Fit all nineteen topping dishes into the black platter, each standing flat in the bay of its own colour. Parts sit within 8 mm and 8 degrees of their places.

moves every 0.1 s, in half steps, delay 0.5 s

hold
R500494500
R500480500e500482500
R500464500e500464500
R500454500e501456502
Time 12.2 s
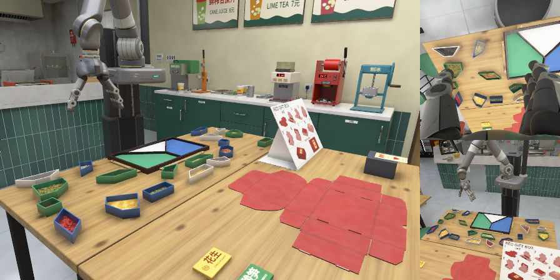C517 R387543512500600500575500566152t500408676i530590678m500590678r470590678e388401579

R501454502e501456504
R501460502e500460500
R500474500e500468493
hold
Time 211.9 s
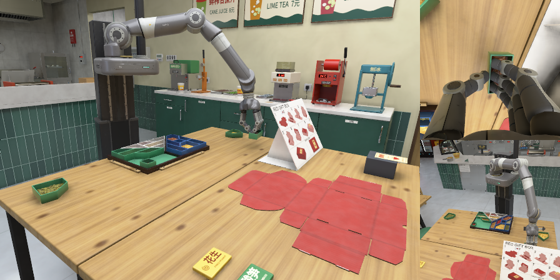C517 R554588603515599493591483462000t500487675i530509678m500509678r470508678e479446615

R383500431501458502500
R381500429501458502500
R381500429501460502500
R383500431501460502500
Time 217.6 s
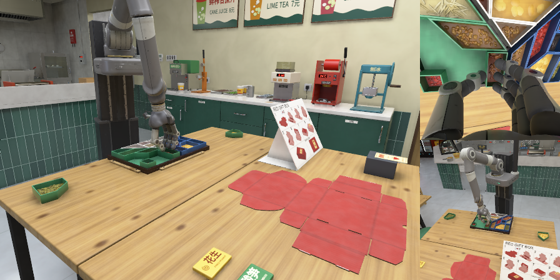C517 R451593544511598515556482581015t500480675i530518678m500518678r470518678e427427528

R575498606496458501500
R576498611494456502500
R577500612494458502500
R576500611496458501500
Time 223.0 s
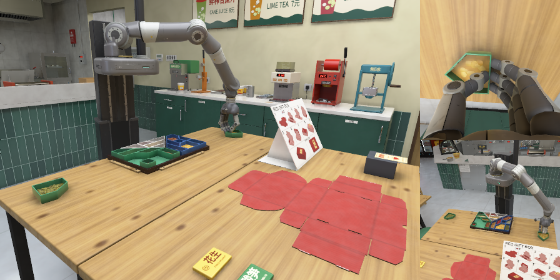C517 R533603662500600500417500555000t500487675i530509678m500509678r470508678e482463613

R485474484500516500500
R473486468500530500500
R463486450500546500500
R445490431501564502500
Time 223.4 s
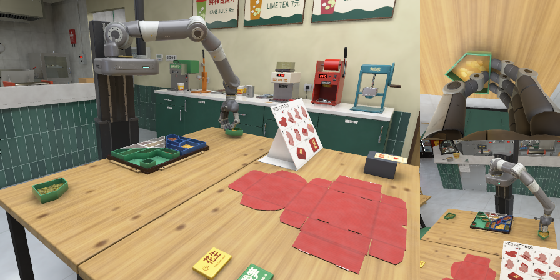C517 R533595662500600500417500555000t500487675i530509678m500509678r470508678e481455612

R434496419501576502500
R429500413498582501500
R428500414498584501500
R428498414498584501500
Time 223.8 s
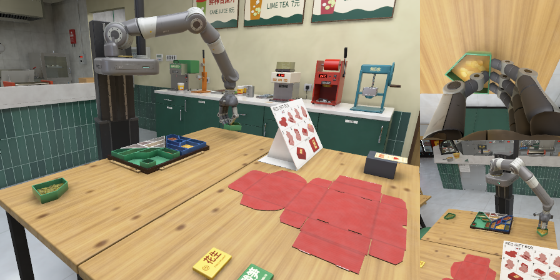C517 R529589656500600500428500569000t500487675i530509678m500509678r470508678e479446608

R428498411500584503500
R429500413501584502500
R429500413500584500500
R429500413498582501500
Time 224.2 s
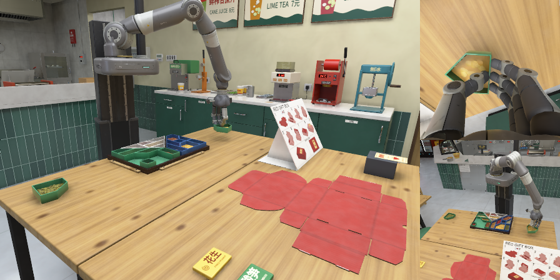C517 R514588639500600501478500598000t500487675i530509678m500509677r470508678e475434603

R429500413498582504500
R429500413500584503500
R429500413498584501500
R428500414498582501500
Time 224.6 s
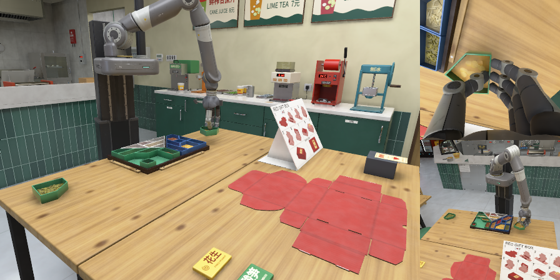C517 R499588620501600501541499591000t500487675i530509678m500509677r470508678e471425602

R429500413498582501500
R429500413500582503500
R429500413501582502500
R429498413500582500500
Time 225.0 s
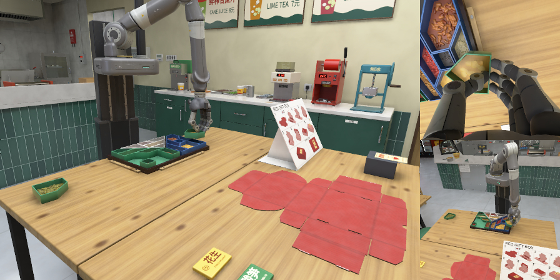C517 R483589600500600501587500548000t500487675i530509678m500509677r470508678e469421597

R429498413498582501500
R431500415500582500500
R429500416500582500500
R428500414501582502500
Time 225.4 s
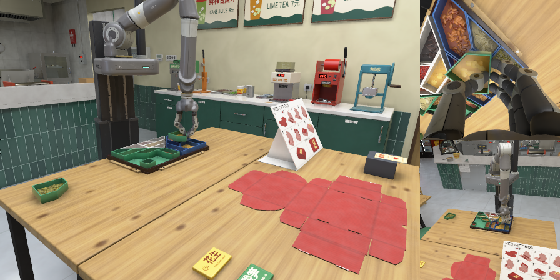C517 R468589581499600500599501487000t500487675i530509678m500509677r470508678e465421581

R428500414501582502500
R429500413500584500500
R429500413500584500500
R429500413500582500500
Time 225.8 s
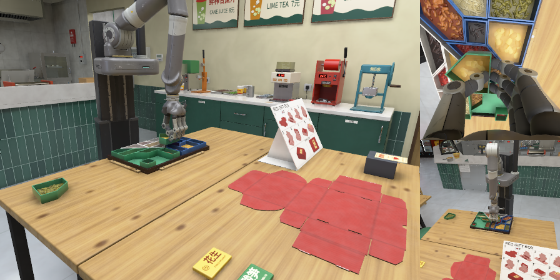C517 R453589562500600500572500430000t500487675i530509678m500509677r470508678e454421558

R431502415500580500500
R438504424500572500500
R446506435500562500500
R461508452498546501500
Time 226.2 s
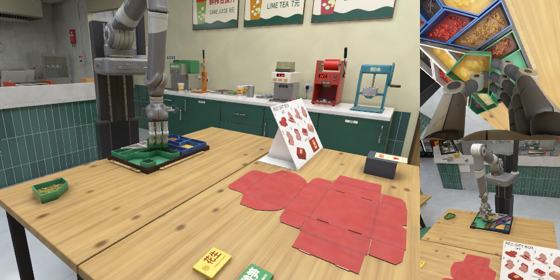C517 R437589543500600501515501401000t500487675i530509678m500509677r470508678e435421538

R474510469498530501500
R488506484500514500500
R496500495500504500500
hold
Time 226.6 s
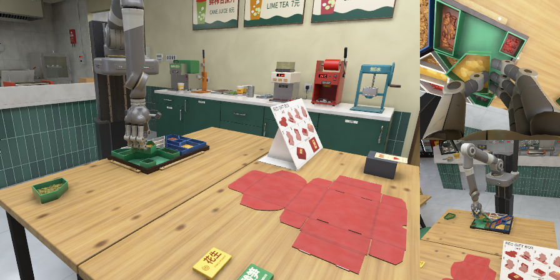C517 R423590526501600501459501409000t500487675i530509678m500509677r470508678e417422527

hold
hold
hold
R503500500
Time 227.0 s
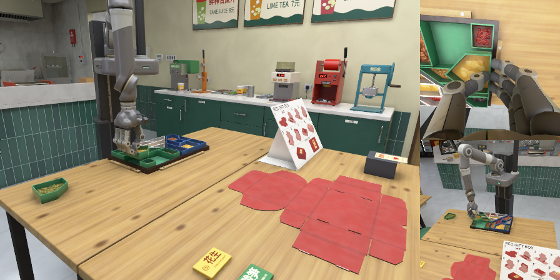C517 R418591519501600501441501419000t500487675i530509678m500509677r470508678e414423524

R503502500
R503508500
R500514500
hold
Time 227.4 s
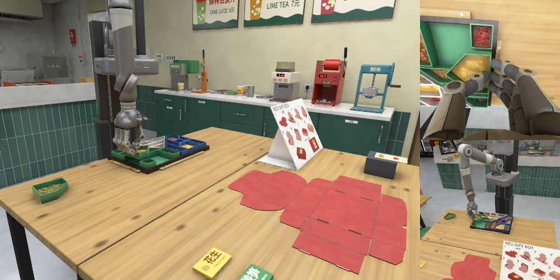C517 R418591520500600500441501419000t500487675i530509678m500509677r470508678e414423524

hold
hold
hold
hold
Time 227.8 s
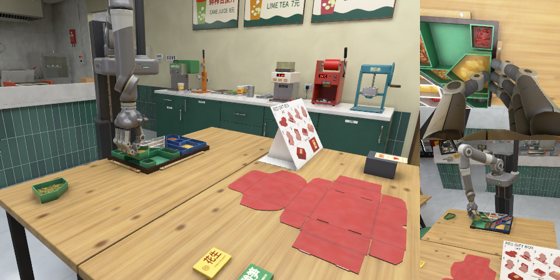C517 R418593520500600501441501419000t500487675i530509678m500509677r470508678e414425524

R500508500500500497500
R500516500
R498520501499500498500
R501520502
R500516500
